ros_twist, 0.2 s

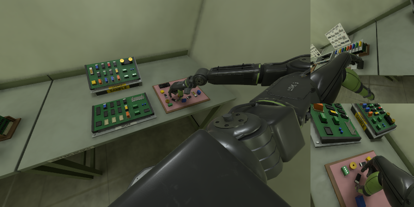R 372 -416 29, -1 0 -100, 96 30 -1, 25, tips 15 19 124, 15 75 125, 6 43 74, -10 40 66, -21 39 60. L 437 379 263, -1 0 -100, -98 -20 1, 96, tips 15 12 123, 21 -106 124, 4 -106 125, -13 -107 122, -28 -104 102. Base. Head -36 51. Camera 82 -46 524, 51 -38 -77, -59 -80 0

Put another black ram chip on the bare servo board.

right_twist: {linear: {x: 0.002, y: -0.002, z: -0.057}, angular: {x: 0.00, y: 0.00, z: -0.02}}
right_gripper: {position: 0.018}
right_thumb: {thumb_x: 0.000, thumb_y: 0.009, thumb_z: 0.000}
right_index: {index_x: 0.000, index_y: -0.010, index_z: 0.000}
right_middle: {middle_x: -0.005, middle_y: 0.000, middle_z: -0.001}
right_ring: {ring_x: 0.000, ring_y: 0.000, ring_z: 0.000}
right_little: {little_x: -0.001, little_y: 0.000, little_z: -0.005}
left_twist: {linear: {x: 0.000, y: 0.000, z: 0.000}, angular: {x: 0.00, y: 0.00, z: 0.00}}
left_gripper: {position: 0.096}
left_thumb: {thumb_x: 0.000, thumb_y: 0.000, thumb_z: 0.000}
left_index: {index_x: 0.000, index_y: 0.000, index_z: 0.000}
left_middle: {middle_x: 0.000, middle_y: 0.000, middle_z: 0.000}
left_ring: {ring_x: 0.000, ring_y: 0.000, ring_z: 0.000}
left_little: {little_x: 0.000, little_y: 0.000, little_z: 0.000}
cmd_vel: {linear: {x: 0.000, y: 0.000}, angular: {z: 0.00}}
head: {pan: 0.00, tilt: 0.00}
